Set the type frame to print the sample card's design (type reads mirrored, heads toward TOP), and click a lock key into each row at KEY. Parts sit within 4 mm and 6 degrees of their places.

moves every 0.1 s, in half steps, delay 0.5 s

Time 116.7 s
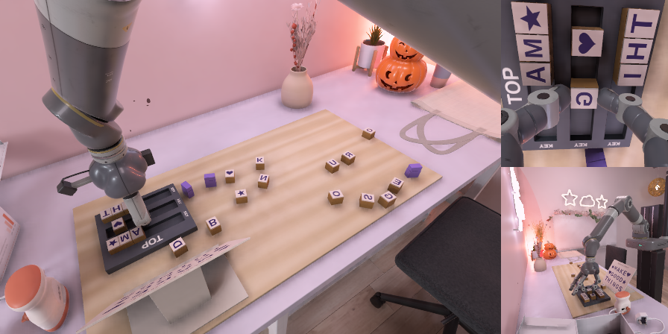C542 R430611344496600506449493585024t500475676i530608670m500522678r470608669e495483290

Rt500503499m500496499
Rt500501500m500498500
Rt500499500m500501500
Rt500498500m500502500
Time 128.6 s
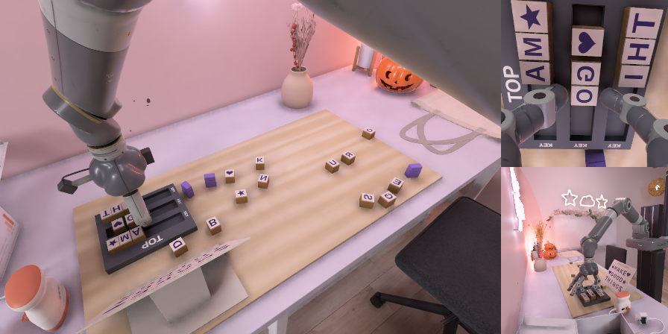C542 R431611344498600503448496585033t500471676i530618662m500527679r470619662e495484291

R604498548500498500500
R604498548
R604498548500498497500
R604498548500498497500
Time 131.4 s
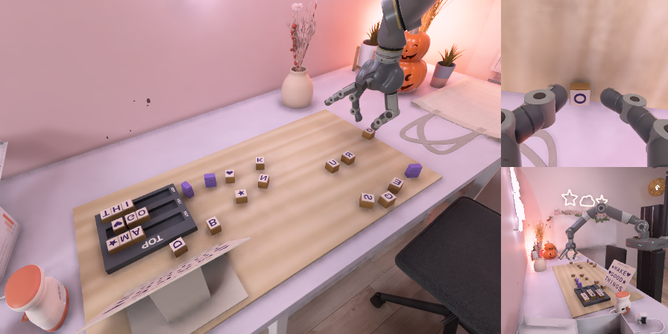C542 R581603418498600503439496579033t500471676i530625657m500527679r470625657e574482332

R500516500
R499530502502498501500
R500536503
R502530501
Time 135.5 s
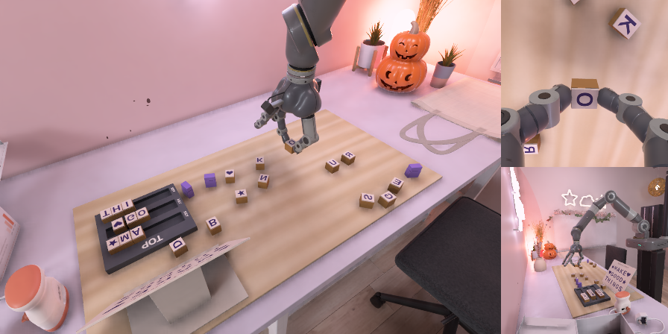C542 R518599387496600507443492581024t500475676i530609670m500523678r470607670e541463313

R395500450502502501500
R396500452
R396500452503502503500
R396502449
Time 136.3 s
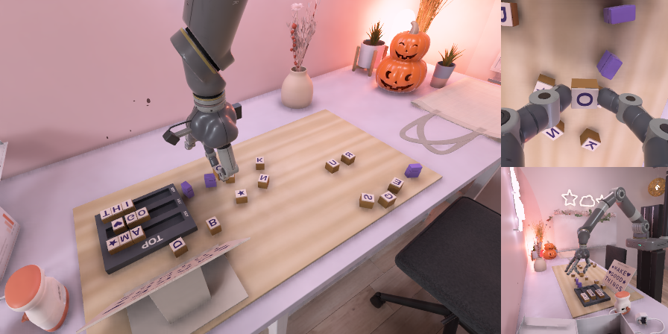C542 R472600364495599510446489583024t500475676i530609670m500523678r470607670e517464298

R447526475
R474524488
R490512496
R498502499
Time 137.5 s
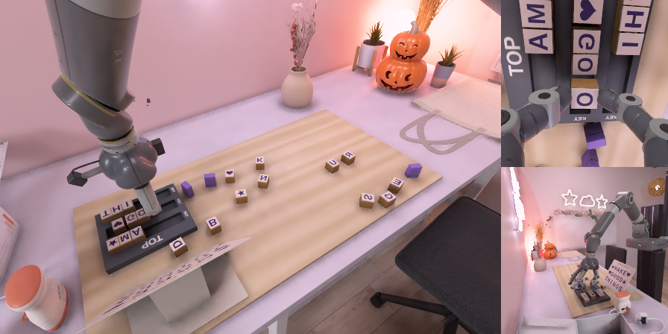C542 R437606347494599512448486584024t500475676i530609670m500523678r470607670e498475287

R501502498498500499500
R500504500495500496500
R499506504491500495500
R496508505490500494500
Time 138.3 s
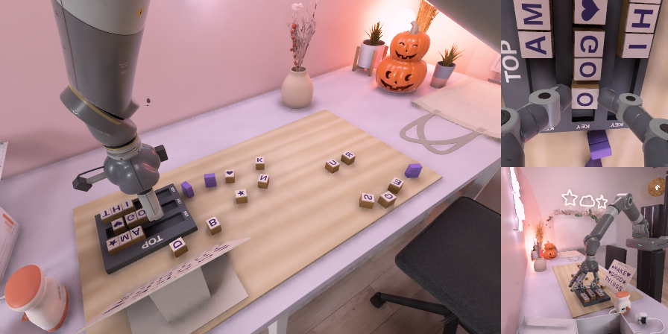C542 R437610347495599510449489585024t500476676i530609670m500523679r470607670e497479289

R481500489
R482500490
R490500494
hold
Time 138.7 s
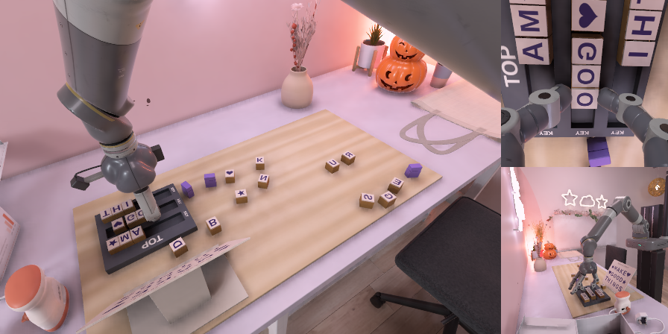C542 R435611346498600505449495586024t500476676i530609670m500523679r470607670e496483291

hold
Rt500503499i500505496m500495499
Rt500501500i500502499m500498500
Rt500499500i500501500m500501500
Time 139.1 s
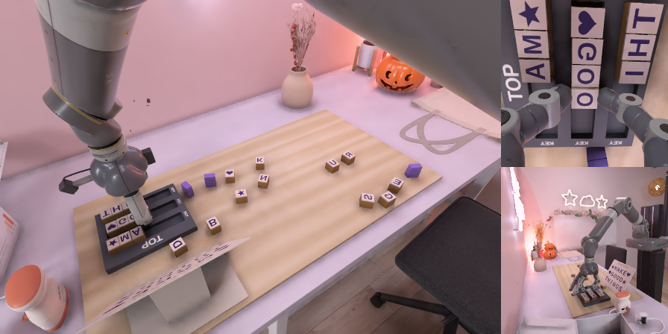C542 R431611344498600504449495586024t500476676i530609670m500523679r470607670e494485290

Rt500498500m500502500
Rt500496500m500503500
Rt500496500m500503500
Ri500505496m500502499r500505497
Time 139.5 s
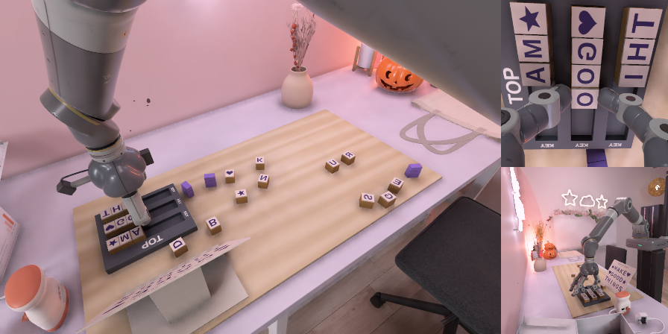C542 R430612344498600504449495586024t500475676i530608670m500523679r470607670e494485290

Ri500508494r500511493
Rt500500499i500507495r500511492
Rr500507495
R503496500i500507495r500504497
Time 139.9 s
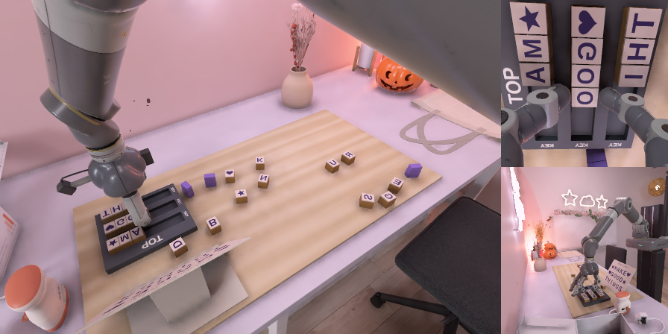C542 R431612344498600504449495586030t500473677i530608670m500526679r470607670e494485290

R516478509500502500500i500506495r500504497
R534462522500506500500i500506495r500504497
R561462540500512500500i500507494r500504497
R583474554498516499500t500499500i500506495
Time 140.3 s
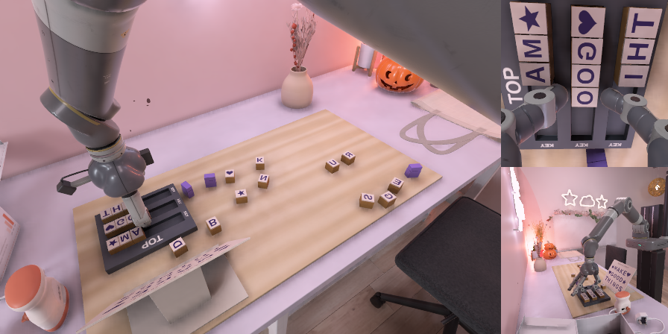C542 R431611344498600504449495586033t500471676i530612667m500527678r470617663e494485290

R595488562498520499500r500501499
R595494562500522500500
R593498560500522500500r500502498
R593498560500524500500
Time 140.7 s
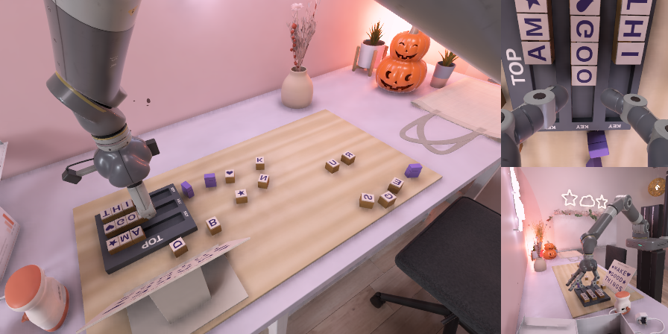C542 R434607346498600505451495587033t500471676i530619662m500527678r470622659e497481290

R598500561498524499500
R596498563498524499500
R595498562500522500500
R592500559501520498500
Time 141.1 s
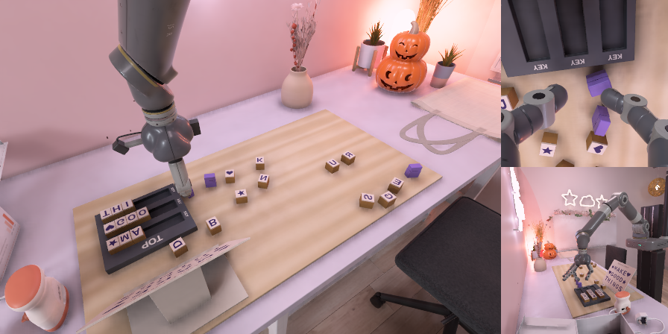C542 R456603360499600505465495594033t500470676i530625657m500527678r470623659e505474296

R590502558501520498500
R583508554500516500500
R565514541500510500500
R541518526500506500500
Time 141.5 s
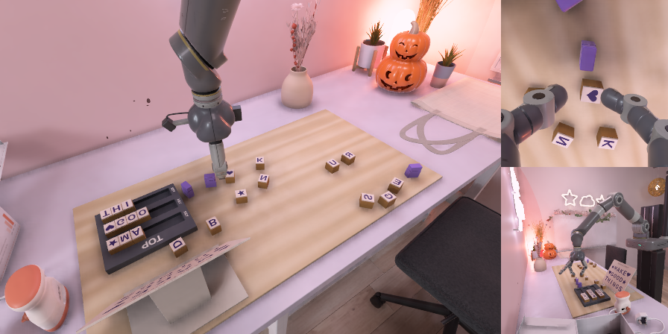C542 R477603374500600504483496598034t500470676i530625657m500527678r470623659e513472303

R518512510
hold
R500498500
hold
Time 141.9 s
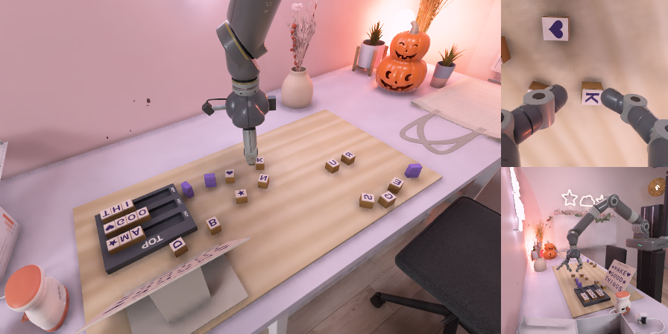C542 R496604387501600504496496600034t500470676i530625657m500527678r470623659e521473310

R500502500
R500514500
R500526500
R502530501
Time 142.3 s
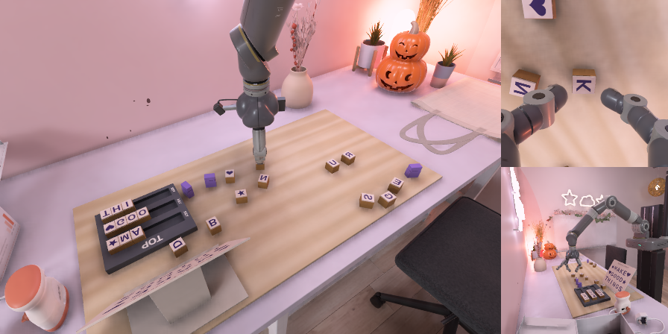C542 R499606389501600504498496600034t500470676i530625657m500527678r470623659e523475313

R502528501
R500520500
R500512497
R501506498
R500502500502498501500
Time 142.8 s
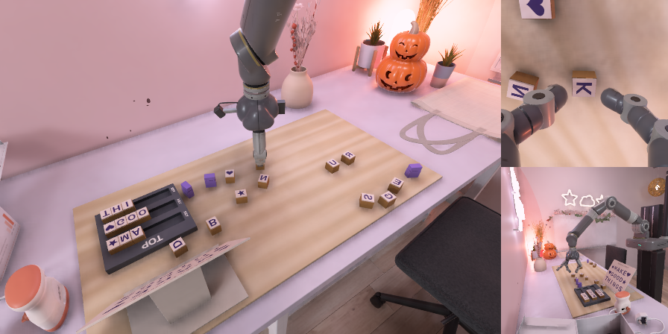C542 R499609389501600504498496600034t500470676i530625657m500527678r470623659e522477314

hold
Rt500504500m500496500r500502498
Rt500505500m500495500
Rm500495500
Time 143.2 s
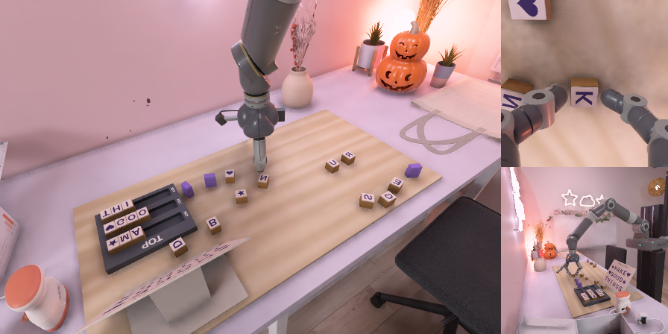C542 R499614389501600504498496600034t500470676i530625657m500527678r470623659e522479316

Rt500505500m500495500
Rt500501500m500498499
Rt500503499i500497502m500495498r500499500
Ri500494505r500497502
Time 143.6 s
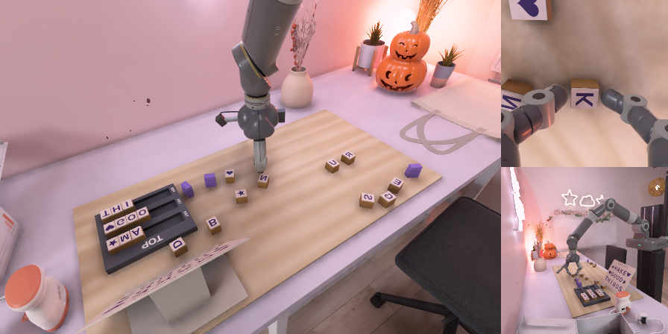C542 R499614389500600505497495600032t500471676i530625657m500526678r470623659e522479316

Rt500504499i500494505m500494499r500497503
Ri500492506r500499501
Ri500492506m500494498
Ri500493505r500499501
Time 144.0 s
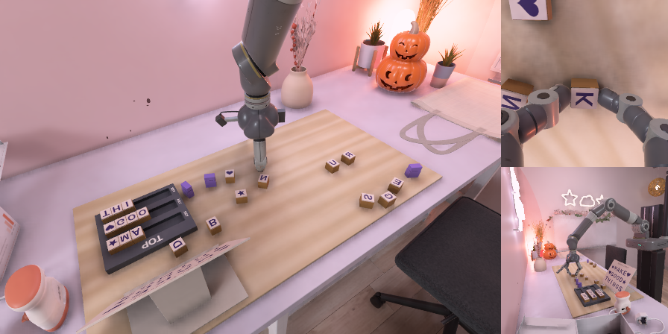C542 R499614389500600505497495600025t500474676i530624657m500523678r470622660e522479316

R500494500i500494504
R498466499
R492440493
R467434468500494500500
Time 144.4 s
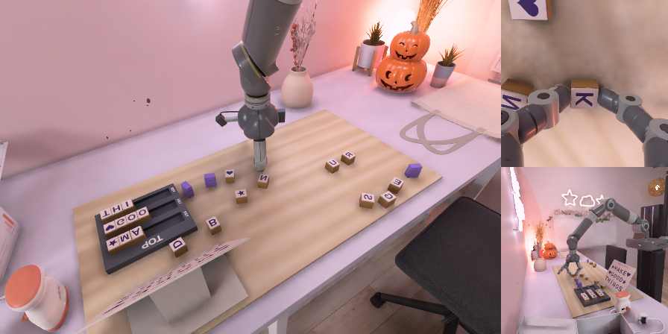C542 R499614389500600505497495600024t500475676i530616664m500522678r470616664e522479316

R437448442500486500500
R417470428503480500500
R414488422504478498500
R412498421504476498500
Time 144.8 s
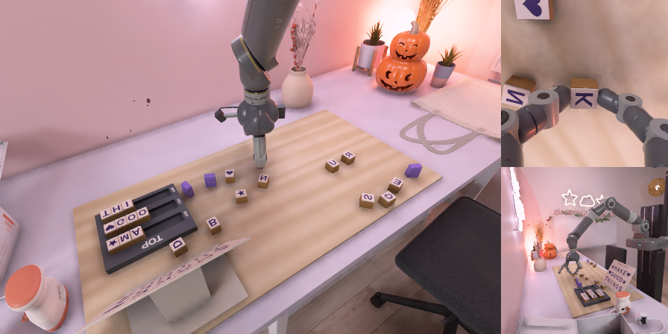C542 R499609389500600505497495600024t500475676i530609669m500522678r470616665e523477315

R412500421503474500500
R414500422503474500500
R414500422504474501500
R412502421504474501500
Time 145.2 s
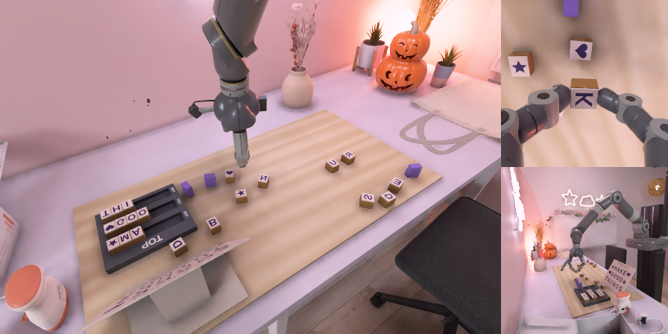C542 R488600379499600507488493599024t500475676i530609669m500522678r470616665e520468305

R414504422504476501500
R416508426503480503500
R425516431502482501500e463514460
R444524448502488501500e467520471
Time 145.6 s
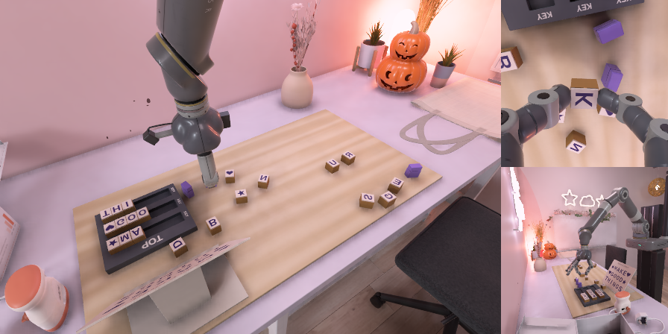C542 R466600359498599510467490594024t500475676i530609669m500522678r470616665e512465294

R467530468502494501500
R486518488
hold
hold
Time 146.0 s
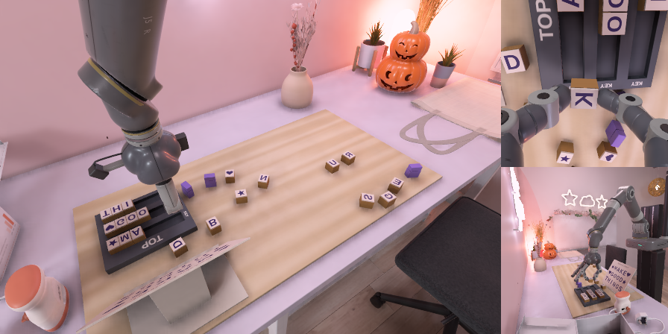C542 R448601342495599512452487587024t500475676i530609669m500522678r470616665e505465285

hold
R502500504497500500500
R502502507496498499500
R503510505
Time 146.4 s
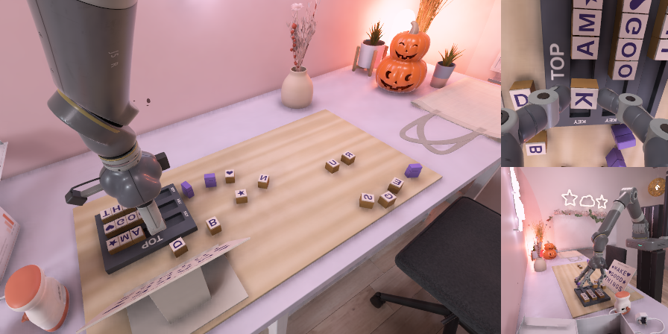C542 R441606336494599513448486584024t500475676i530609669m500522678r470616665e500469281

R502516501
R498518499
R500516500
R501510498
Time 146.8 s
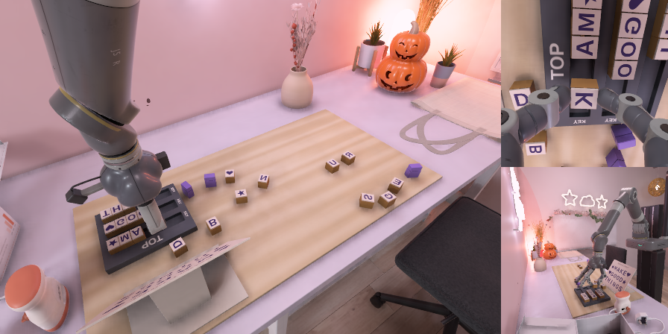C542 R442606336494599511448487584024t500475676i530609669m500522678r470616665e500469281

R501506498
R501504498497500500500
R500502500494500498500
R499504504491502495500
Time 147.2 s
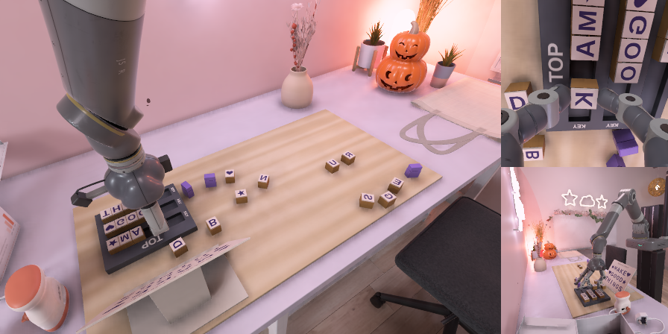C542 R442609337494599511447488584024t500475676i530609669m500522678r470615665e499471283

R498506506490500494500
R499506504491500495500
R499502502
hold
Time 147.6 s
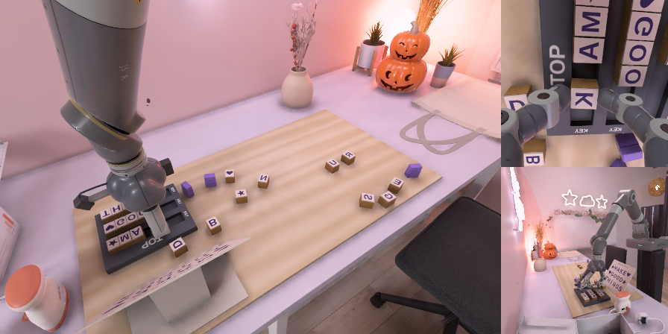C542 R442611336495599509447489584024t500475676i530609669m500522678r470615665e499472284

hold
hold
Rt500502499m500498499
Rt500499500m500499500
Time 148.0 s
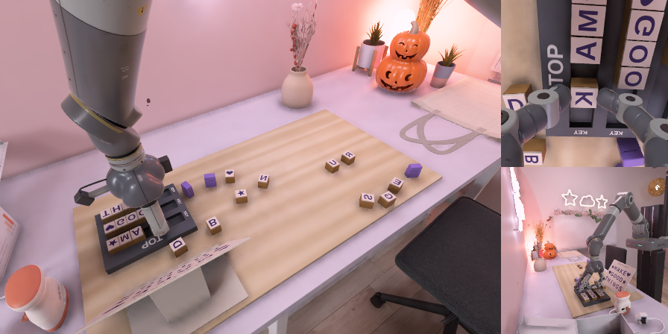C542 R442612337499600503447496585024t500475676i530609669m500522678r470615665e498476287

Rt500498500m500501500
Rt500497500m500503500
hold
Ri500502499r500501499
Ri500508494r500505496
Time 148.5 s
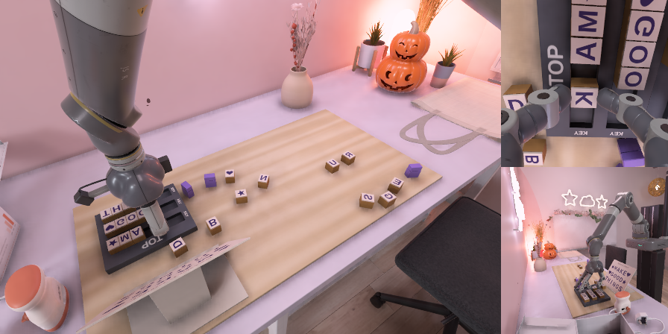C542 R442612337499600503447497585025t500475676i530609669m500523678r470615665e498476288

Ri500511492m500501500r500507494
R507488504500502500500i500511491r500507494
R522466511500506500500i500508494
R547454525500514500500i500505496r500505496
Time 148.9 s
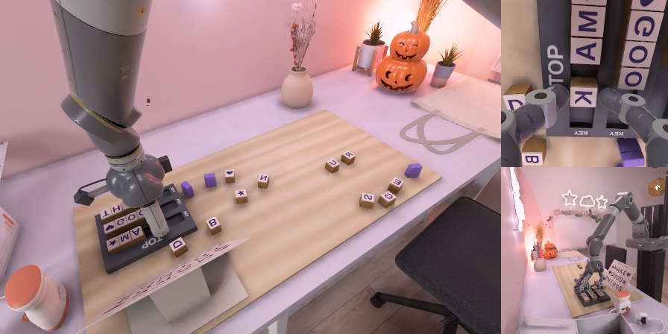C542 R442612337499600503447497585030t500472676i530609669m500525678r470615665e498476288

R574464540500524500500
R591480551500534500500t500499500m500501500r500502498
R599490554500540500500i500502498
R600496553500544500500
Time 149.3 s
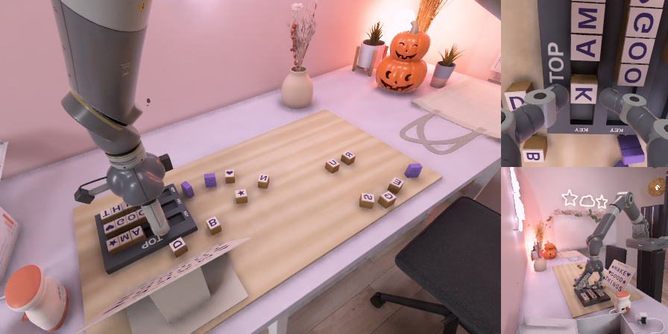C542 R443610338499600503448497586031t500471676i530620660m500526678r470621661e499476287

R597500553500546500500i500504496
R597500553500546500500
R597500553500544500500
R597502553501540498500i500504496
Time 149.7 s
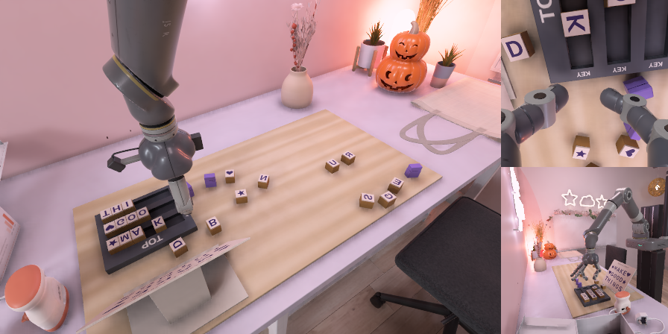C542 R459603347499600504467496594032t500471676i530622660m500527678r470624657e506468289

R591506551501534498500
R576512540500524500500
R554518529500516500500i500503497
R531516516
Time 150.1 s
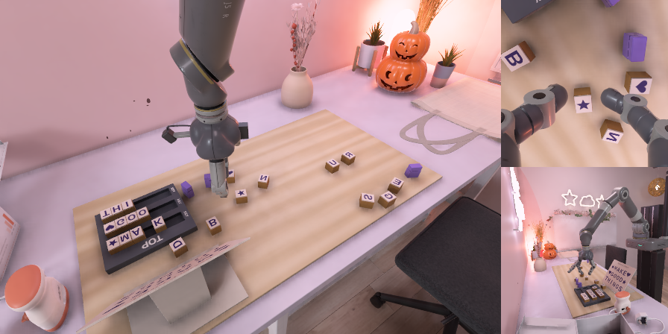C542 R481603359500600504502496600033t500471676i530622659m500527678r470624657e513464294

R512506508501502498500
Ri500503497
hold
hold
